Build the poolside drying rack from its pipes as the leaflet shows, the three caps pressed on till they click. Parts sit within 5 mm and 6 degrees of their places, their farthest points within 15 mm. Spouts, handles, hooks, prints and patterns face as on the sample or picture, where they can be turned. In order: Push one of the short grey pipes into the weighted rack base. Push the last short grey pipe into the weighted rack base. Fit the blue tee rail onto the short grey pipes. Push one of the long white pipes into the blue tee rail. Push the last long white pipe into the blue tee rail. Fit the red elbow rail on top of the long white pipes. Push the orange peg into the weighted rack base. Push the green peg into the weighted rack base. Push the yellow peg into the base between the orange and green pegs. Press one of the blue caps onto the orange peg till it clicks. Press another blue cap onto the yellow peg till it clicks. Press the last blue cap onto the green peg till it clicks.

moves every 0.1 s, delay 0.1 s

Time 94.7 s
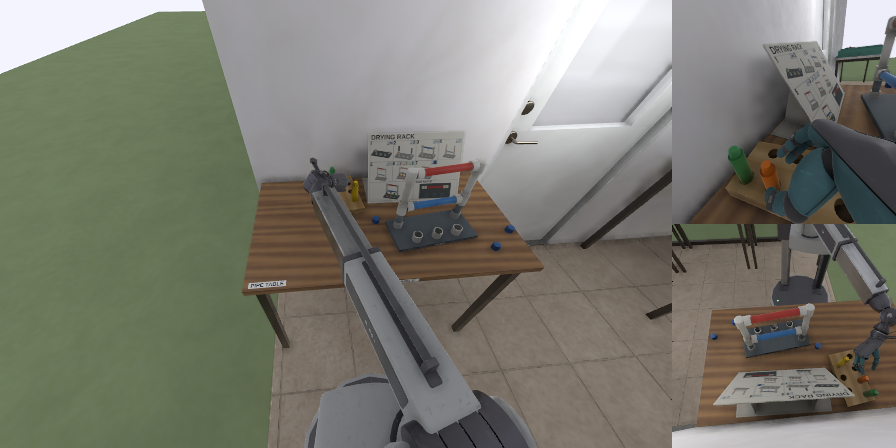C547 R497666466481571568596500527041t515519622i524575623m507576622r491532578l482532570e491630400

R503511520t500505500i500495500m500496500
R503515519500501499500i500495500
R503516512t500504500i500495500m500496500
R503514505500500500500t500504500i500495500m500496500
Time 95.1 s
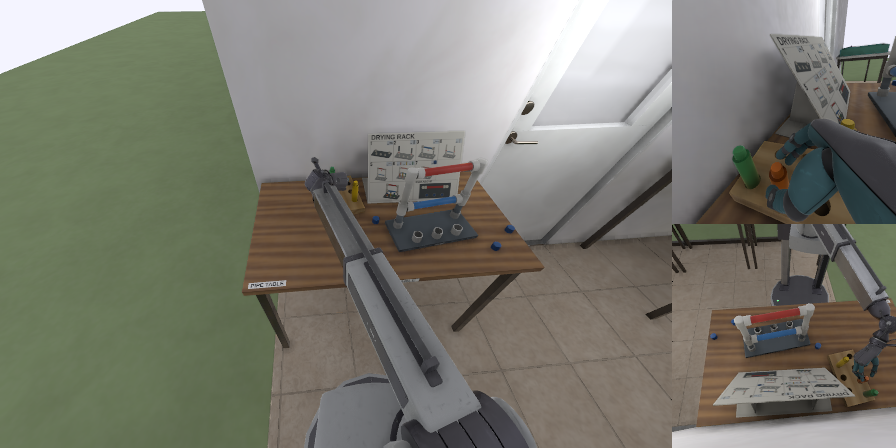C547 R498670474481571568596500526034t515523622i524571623m507573622r491532578l482532570e491634407

R502507501i500495500m500496500
Rt500504500i500495500m500496500
Rt500504500i500495499m500496500
Rt500504500i500494499m500496500
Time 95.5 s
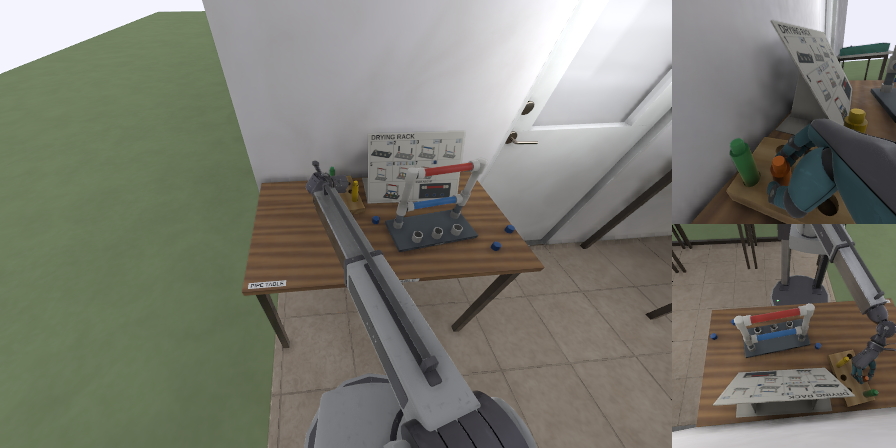C547 R498674475481571568596500527025t515527622i524565623m506568622r491532578l482532570e491637408

Rt500499500i500499500m500496500
Rt500504499m500499500
Rt501511497i499497500m500498499r500499497l501500498
Rt501518494i499493498m499495497r500499496l502499496
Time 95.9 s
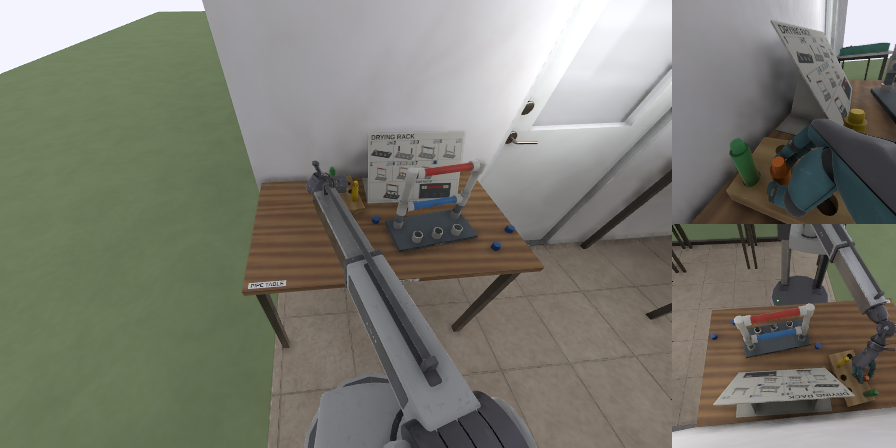C547 R498674475481571568596500527023t515526622i524564623m507565623r491532578l482532570e491637408

Ri498491498m499493497r500499496
Rt501517495i498491498m499491497r500499496l502499496
Rr500499496l501499496
Ri499491498r500499496l501499496
